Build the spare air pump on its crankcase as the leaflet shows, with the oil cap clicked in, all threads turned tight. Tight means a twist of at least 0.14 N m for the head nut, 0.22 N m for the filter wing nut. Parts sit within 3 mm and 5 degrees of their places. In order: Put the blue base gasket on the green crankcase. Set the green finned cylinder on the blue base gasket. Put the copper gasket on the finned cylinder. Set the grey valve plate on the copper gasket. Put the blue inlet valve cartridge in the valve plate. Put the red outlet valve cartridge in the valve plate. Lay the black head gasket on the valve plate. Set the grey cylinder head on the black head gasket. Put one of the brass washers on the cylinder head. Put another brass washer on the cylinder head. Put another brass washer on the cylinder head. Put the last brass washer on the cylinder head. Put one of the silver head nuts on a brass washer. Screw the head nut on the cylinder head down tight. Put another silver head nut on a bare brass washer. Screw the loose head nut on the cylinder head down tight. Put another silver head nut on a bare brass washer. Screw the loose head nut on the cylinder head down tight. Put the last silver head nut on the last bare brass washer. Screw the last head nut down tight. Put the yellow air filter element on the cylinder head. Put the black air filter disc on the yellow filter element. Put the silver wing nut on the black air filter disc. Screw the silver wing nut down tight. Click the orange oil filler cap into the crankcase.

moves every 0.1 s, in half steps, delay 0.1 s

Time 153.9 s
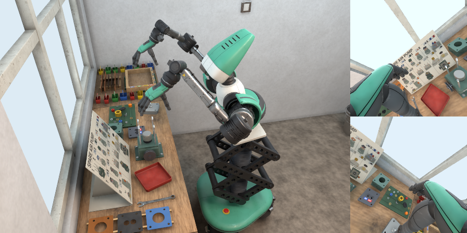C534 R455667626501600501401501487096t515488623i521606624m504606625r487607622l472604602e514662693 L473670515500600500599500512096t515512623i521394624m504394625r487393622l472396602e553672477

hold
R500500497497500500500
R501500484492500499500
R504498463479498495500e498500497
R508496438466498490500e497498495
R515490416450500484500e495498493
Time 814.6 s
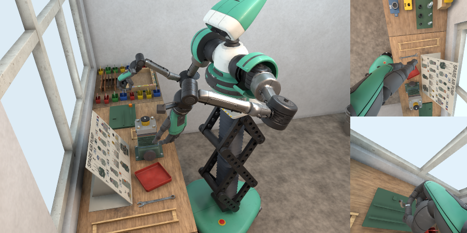C534 R420708627498600499400498508000t518538606i519552608m507545563r490542556l478542551e511707653 L480652462437541565476409534010t569412587i529391620m505384627r482390621l459407604e583639455

R543492404498460501500
R543498404500462503500
R543500404498462504500
R541500405497460502500
R541500405498460501500
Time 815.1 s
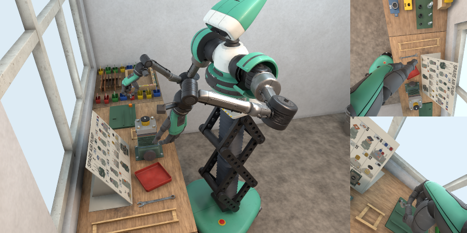C534 R431705602496600498404496473000t518538606i519552608m507545563r490542556l478542551e511709649 L480652462437541565476409534010t569412587i529391620m505384627r482390621l459407604e583639455

R541498405498462501500
R543498404497462502500
R543500404497462502500
R541500405497462502500
R539500409498462501500
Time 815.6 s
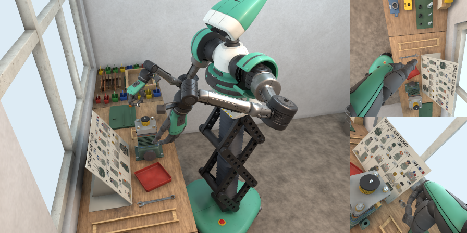C534 R444705573495600495422493438000t518538606i519552608m507545563r490542556l478542551e508709641 L480652462437541565476409534010t569412587i529391620m505384627r482390621l459407604e583639455

R534498420498466501500
R529498436497474502500
R520498459497484502500
R507498483498492501500
R500500497500498500500
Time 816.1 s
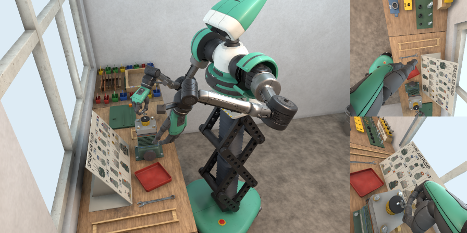C534 R452705557495600493439492421000t518538606i519552608m507545563r490542556l478542551e506709636 L480652461437541565476409534010t569412587i529391620m505384627r482390621l459407604e583639455

hold
hold
hold
R502502496
R504504492
R504506495
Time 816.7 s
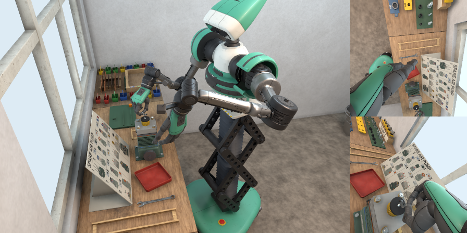C534 R452705556495600493439492421000t518538606i519552608m507545563r490542556l478542551e506709635 L480652462437541565476409534010t569412587i529391620m505384627r482390621l459407604e583639455

R502506499
hold
R500502500
R500502500
R500502500
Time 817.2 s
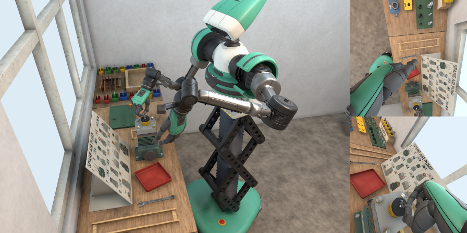C534 R452706555495600493439492421000t518538606i519552608m507545563r490542556l478542551e506709635 L480652462437541565476409534010t569412587i529391620m505384627r482390621l459407604e583639455

R500502500
R500502500
hold
hold
hold
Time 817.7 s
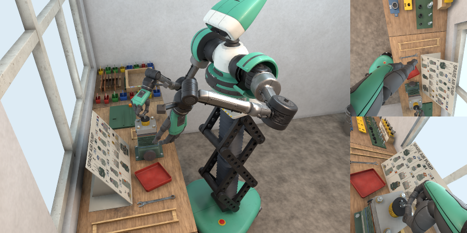C534 R452707555495600493439492421000t518538606i519552608m507545563r490542556l478542551e506709636 L480652462437541565476409534010t569412587i529391620m505384627r482390621l459407604e583639455

hold
hold
R501500502
hold
R500502500
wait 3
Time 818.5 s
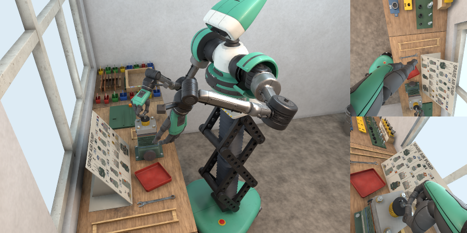C534 R452707555495600493439492421000t518538605i519552608m507545563r490542556l478542551e507709636 L480652462437541565476409534010t569412587i529391620m505384627r482390621l459407604e583639455

R501500502500516500500t501508497i502491494r500501500
R502500503500532500500
R503500505500538500500
R505500504500538500500
R505500504500536500500
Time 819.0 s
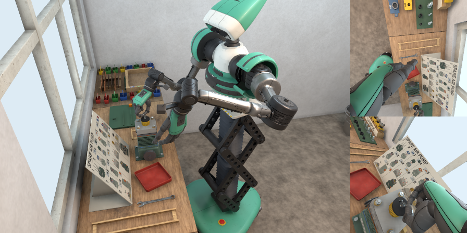C534 R453707556494600494424492436000t518538606i519552608m507545563r490543556l478542551e510711633 L480652462437541565476409534010t569412587i529391620m505384627r482390621l459407604e583639455

R504500502500536500500e504502485
R504500502501538502500e492498491
R504500502503538500500
R504500502502538499500e486494488
R504498502500534500500e481490494
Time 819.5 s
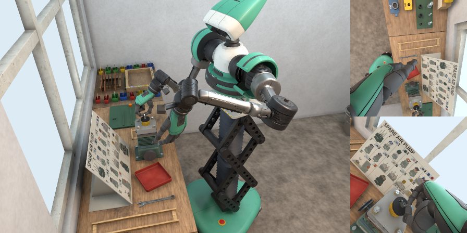C534 R454707557492600497406492466000t518538606i519552608m507545563r490543556l478542551e509711629 L480652462437541565476409534010t569412587i529391620m505384627r482390621l459407604e583640455

R501500502500522500500
hold
hold
R500498500
hold
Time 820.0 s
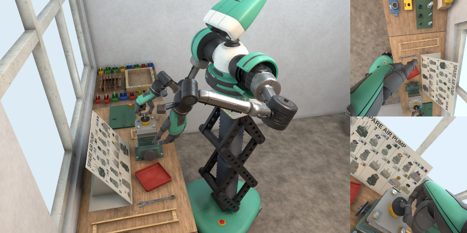C534 R454707557492600498403492479000t518538606i519552608m507545563r490543556l478542551e507710629 L480652462437541565476409534010t569412587i529391620m505384627r482390621l459407604e583640455

R500496500
hold
R500496500
hold
hold
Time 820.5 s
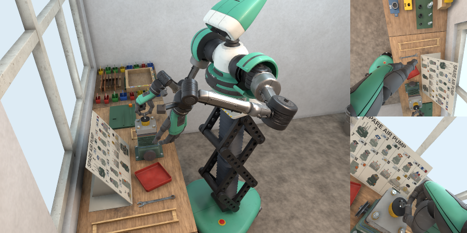C534 R454707557492600498403492479000t518538606i519552608m507545563r490543556l478542551e507710628 L480652462437541565476409534010t569412587i529391620m505384627r482390621l459407604e583640455

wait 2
R501498502
R503498500
hold
R502500499
R502502499
R500504500
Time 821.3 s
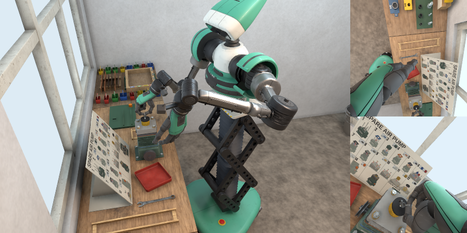C534 R454706557492600498403492479000t518538606i519552608m507545563r490543556l478542551e507710628 L480652462437541565476409534010t569412587i529391620m505384627r482390621l459407604e583640455

hold
R500502500
R500502500
hold
hold
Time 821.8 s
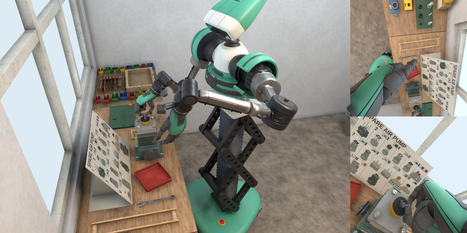C534 R454707557492600498403492479000t518538606i519552608m507545563r490543556l478542551e507710629 L480652462437541565476409534010t569412587i529391620m505384627r482390621l459407604e583640455

hold
R500502500
hold
R500502500
R500502500
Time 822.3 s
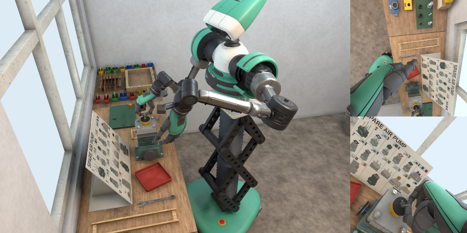C534 R454707557492600498403492479000t518538606i519552608m507545563r490543556l478542551e507710629 L480652462437541565476409534010t569412587i529391620m505384627r482390621l459407604e583640455

hold
hold
R503502500500514500500
R504502502500528500500
R504500499500534500500
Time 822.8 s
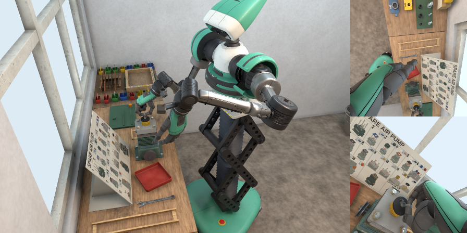C534 R455708557492600498401492488000t518538606i519552608m507545563r490543556l478542551e508710626 L480652462437541565476409534010t569412587i529391620m505384627r482390621l459407604e583640455

R504500499502536499500
R506500501503536500500
R506500498501536502500
R504500499500536500500e537506445
R506502501502534499500e560508432
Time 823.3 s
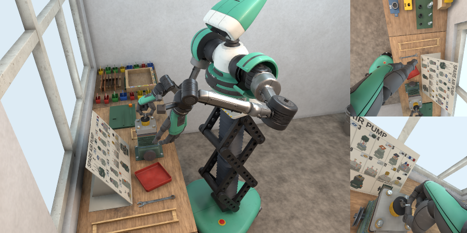C534 R456707557491600501403491522000t518538606i519552608m507545563r490543556l478542551e511710616 L480652462437541565476409534010t569412587i529391620m505384627r482390621l459407604e583639455

R507502500502534499500e561502433
R506502498502530499500e549496441
R503502500500518500500
hold
Rt500507497i502491493
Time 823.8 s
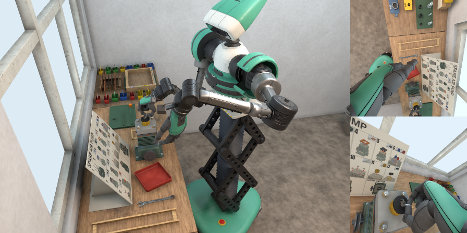C534 R457707557492600503409492541000t518538606i519552608m507545563r490543556l478542551e521710604 L480652461437541565476409534010t569412587i529391620m505384627r482390621l459407604e583639455

hold
R500500500
hold
R500498500
R500496500e504498492
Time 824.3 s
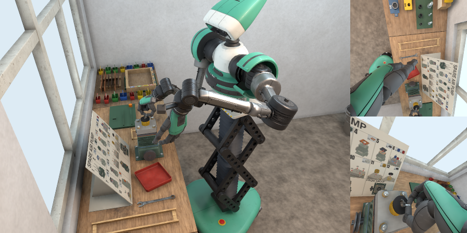C534 R457707557492600503409492541000t517538606i520552607m507545563r490543556l478542551e521710604 L480652462437541565476409534010t569412587i529391620m505384627r482390621l459407604e583639455

R500496500e506498491
R500496500
R500498500
hold
hold
L500514522505502494500
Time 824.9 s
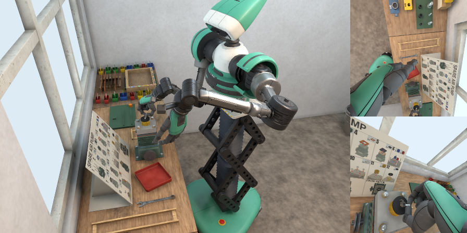C534 R457707557492600503409492541000t517538606i520552607m507545563r490543556l478542551e522710603 L480652462437541565476409534010t569412587i529391620m505384627r482390621l459407604e583639455

L502530545511504485500
L505544567517504479500
L506552579521504474500
L506556586522506472500
L506558586524508471500
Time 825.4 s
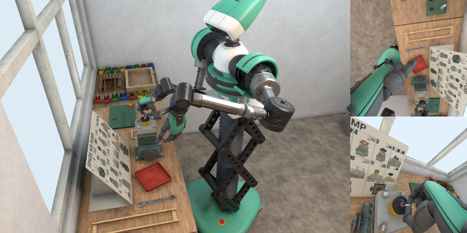C534 R457707557492600503409492541000t517538606i520552607m507545563r490543556l478542551e522710603 L481662477446542573461411523010t569412587i529391620m505384627r482390621l459407604e579642455

L506558586524506471500
L505558584522506472500
L505558584522506472500
L505558584522506472500e463518506
L506558586522506472500
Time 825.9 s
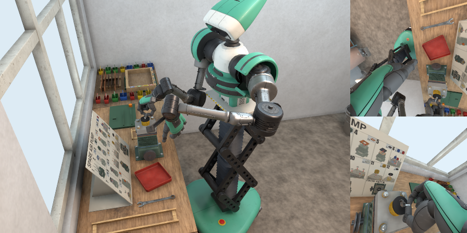C534 R457707557492600503409492541000t517538606i520552607m507545563r490543556l478542551e522710603 L483676498459539583442419509010t569412587i529391620m505384627r482390621l459407604e572647455

L506558586522506472500
L506560586524506471500
L505560584522506472500
L503558585521506474500
L502554587519506475500
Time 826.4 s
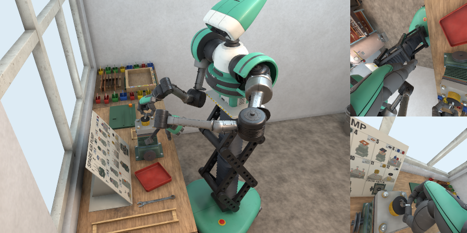C534 R457707557492600503409492541000t517538606i520552607m507545563r490543556l478542551e522710603 L486692521473529592423437498010t569412587i529391620m505384627r482390621l459407604e561655459

L494546579515504483500
L485536574509502489500
L481526567e458516527
L478520559502500499500e461510525
L478516549
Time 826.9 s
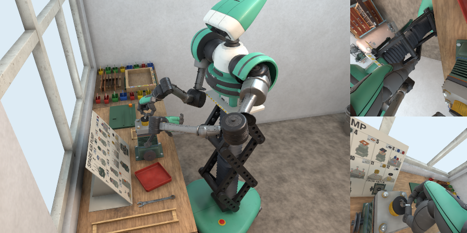C534 R457707557492600503409492541000t517538606i520552607m507545563r490543556l478542551e522710603 L484703543481522596414449494010t569412587i529391620m505384627r482390621l459407604e549663466

L483512541
L490504524
L496502508
hold
hold
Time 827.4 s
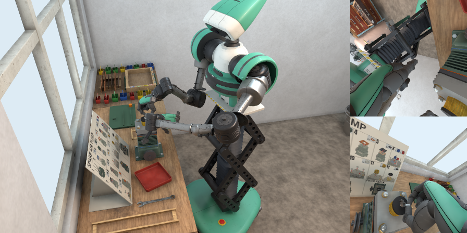C534 R457707557492600503409492541000t517538606i520552607m507545563r490543556l478542551e522710603 L480706551480521596414449494010t569412587i529391620m505384627r482390621l459407604e543665471

hold
hold
R498498501503488500500e488502518
R496498501503474500500e475504537
R494498502503466500500e467506547
R494500502503466500500e469504546
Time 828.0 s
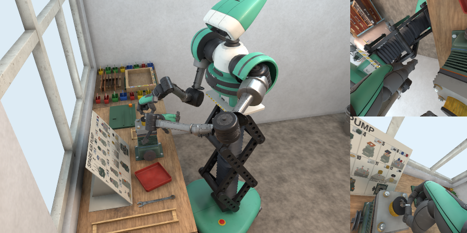C534 R456707557492600504405491529000t517538606i520552607m507545563r490543556l478542551e519711607 L480706551480521596414449493010t569412587i529391620m505384627r482390621l459407604e543665470

R494498502503466500500
R493498500503466500500
R494500499503466500500
R494498499503466500500
R496498501500466500500e488502532
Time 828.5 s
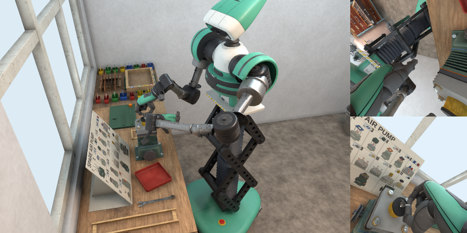C534 R454707557490599504401490494000t517538606i520552607m507545563r490543556l478542551e514712618 L480706551480521596414449493010t569412587i529391620m505384627r482390621l459407604e543665470

R496498501500466500500e479498539
R494498499503466500500e469492546
R493498497503468500500e466488546
R494500499503468500500
R496498498503466500500
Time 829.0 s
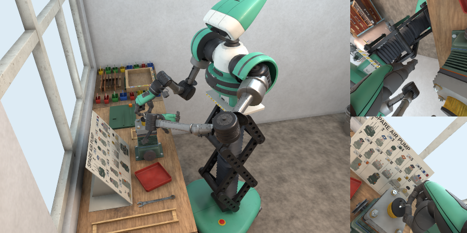C534 R453707557489599503406490467000t517538606i520552607m507545563r490543556l478542551e508710627 L480706551480521596414449493010t569412587i529391620m505384627r482390621l459407604e543665470

R496498498501466502500e481490535
R493498497501466502500
R494500499503466500500
R496500498502468499500
R499500498500480500500
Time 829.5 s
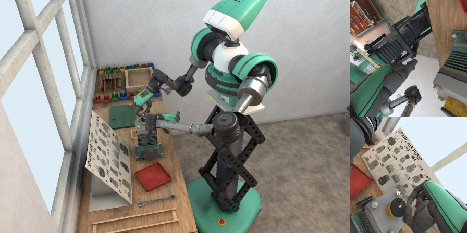C534 R451706556487599502423491437000t517538606i520552607m507545563r490543556l478542551e504708636 L480706551480521596414449494010t569412587i529391620m505384627r482390621l459407604e543665470

R499498498500494500500
Rt502507497i502491494
hold
R501500502
R504502502500500503500
